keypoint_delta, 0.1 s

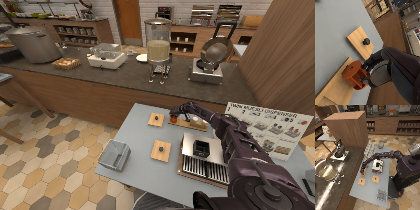R 127 645 505, 7 96 27, -97 0 26, 15, tips 12 25 104, 20 53 106, 6 53 105, -9 34 56, -18 33 50. Base. Head -14 46. Camera 713, 0 72 70, 100 0 0

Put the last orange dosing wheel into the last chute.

R501506500495500501504500499t500501500i500500500m500500500l500500500 B500500500 E501500
